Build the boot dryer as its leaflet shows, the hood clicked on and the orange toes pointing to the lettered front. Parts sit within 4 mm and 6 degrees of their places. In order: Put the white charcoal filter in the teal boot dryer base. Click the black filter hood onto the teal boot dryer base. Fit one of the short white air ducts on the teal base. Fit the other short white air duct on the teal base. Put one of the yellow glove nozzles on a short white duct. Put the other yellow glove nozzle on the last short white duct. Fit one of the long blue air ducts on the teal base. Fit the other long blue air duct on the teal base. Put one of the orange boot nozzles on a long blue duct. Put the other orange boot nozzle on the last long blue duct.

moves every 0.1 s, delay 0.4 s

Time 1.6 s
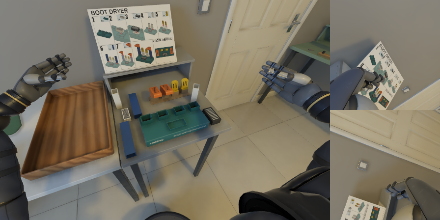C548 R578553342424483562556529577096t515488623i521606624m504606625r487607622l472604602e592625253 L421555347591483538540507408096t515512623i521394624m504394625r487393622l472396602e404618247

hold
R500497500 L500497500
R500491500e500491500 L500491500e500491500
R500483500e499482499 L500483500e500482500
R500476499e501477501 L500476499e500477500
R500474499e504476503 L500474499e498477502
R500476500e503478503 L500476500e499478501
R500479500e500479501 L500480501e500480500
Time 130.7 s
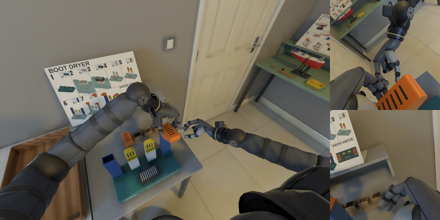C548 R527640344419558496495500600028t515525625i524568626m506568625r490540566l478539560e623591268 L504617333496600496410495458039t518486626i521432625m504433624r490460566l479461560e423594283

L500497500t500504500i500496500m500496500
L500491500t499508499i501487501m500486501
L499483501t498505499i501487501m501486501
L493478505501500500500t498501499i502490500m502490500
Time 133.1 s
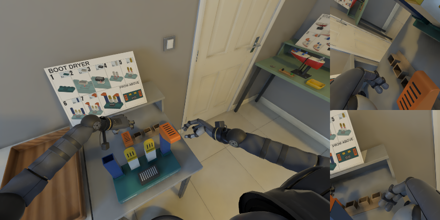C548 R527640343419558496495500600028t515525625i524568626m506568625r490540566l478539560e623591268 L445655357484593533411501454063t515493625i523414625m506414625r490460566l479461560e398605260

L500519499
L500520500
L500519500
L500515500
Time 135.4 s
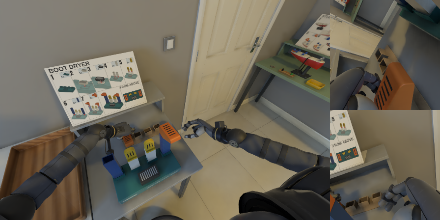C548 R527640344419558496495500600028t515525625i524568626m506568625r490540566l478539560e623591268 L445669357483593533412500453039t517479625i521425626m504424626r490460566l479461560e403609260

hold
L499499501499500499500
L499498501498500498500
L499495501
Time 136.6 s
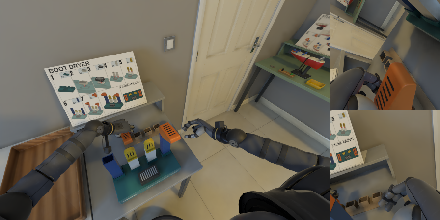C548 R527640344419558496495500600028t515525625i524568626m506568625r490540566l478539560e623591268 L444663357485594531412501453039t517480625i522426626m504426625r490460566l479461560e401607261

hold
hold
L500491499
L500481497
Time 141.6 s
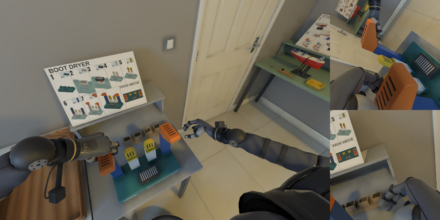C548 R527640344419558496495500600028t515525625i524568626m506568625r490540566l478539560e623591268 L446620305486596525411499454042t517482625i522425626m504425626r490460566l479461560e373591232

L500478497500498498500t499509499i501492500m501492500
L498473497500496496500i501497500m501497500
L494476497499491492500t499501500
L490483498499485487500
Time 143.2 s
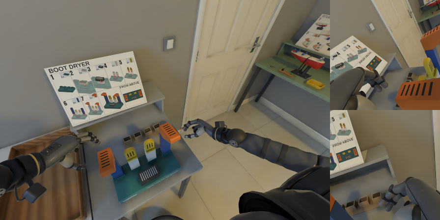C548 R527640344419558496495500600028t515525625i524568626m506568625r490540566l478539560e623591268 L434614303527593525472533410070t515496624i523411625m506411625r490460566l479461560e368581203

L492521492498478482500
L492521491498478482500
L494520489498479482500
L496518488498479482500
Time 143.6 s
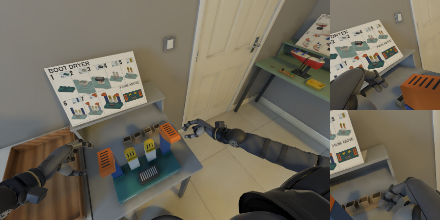C548 R527640343419558496495500600028t515525625i524568626m506568625r490540566l478539560e623591268 L429622302541585533507533406070t515496624i523411625m506411625r490460566l479461560e372585192

L498516488498479483500
L499515487498479483500
L499514487499482485500
L499513487499485488500
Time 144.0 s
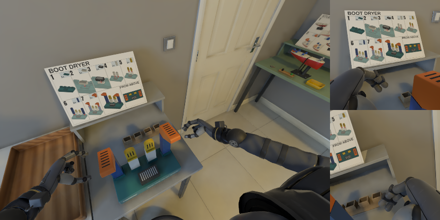C548 R527640344419558496495500600028t515525625i524568626m506568625r490540566l478539560e623591269 L426630298551573546544524414070t515496624i523411625m506411625r490460566l479461560e388601178

L498511489499490492500
L498509491499494495500
L498506494
hold
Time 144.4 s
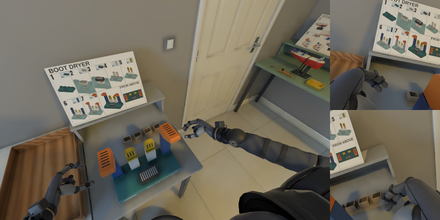C548 R527640344419558496495500600028t515525625i524568626m506568625r490540566l478539560e623591269 L425636293552561560572507431070t515496624i523411625m506411625r490460566l479461560e412612167

L500501500500500500500
hold
hold
L500499500
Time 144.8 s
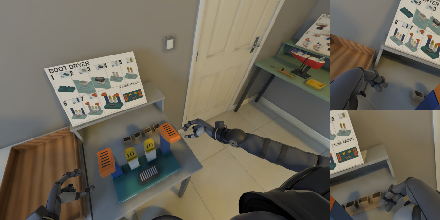C548 R527640344419558496495500600028t515525625i524568626m506568625r490540566l478539560e623591268 L424640290550558565579499439070t515496624i523411625m506411625r490460566l479461560e422613163

hold
hold
hold
hold
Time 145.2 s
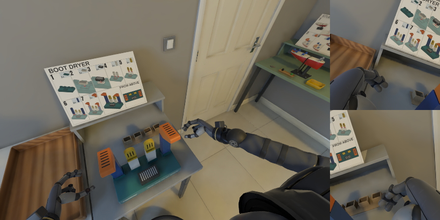C548 R527640344419558496495500600028t515525625i524568626m506568625r490540566l478539560e623591268 L424640289550558565579499439070t515496624i523411625m506411625r490460566l479461560e422613163

hold
hold
hold
hold
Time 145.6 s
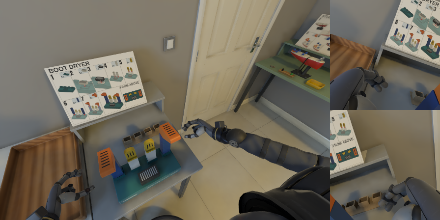C548 R527640344419558496495500600028t515525625i524568626m506568625r490540566l478539560e623591268 L424640290550558565579499439070t515496624i523411625m506411625r490460566l479461560e422613163

hold
hold
hold
hold
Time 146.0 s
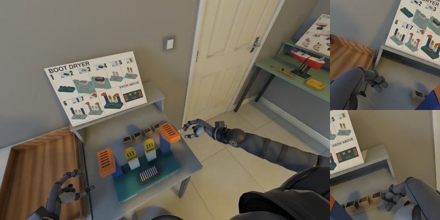C548 R527640344419558496495500600028t515525625i524568626m506568625r490540566l478539560e623591268 L424640290550558565579499439070t515496624i523411625m506411625r490460566l479461560e422613163

done
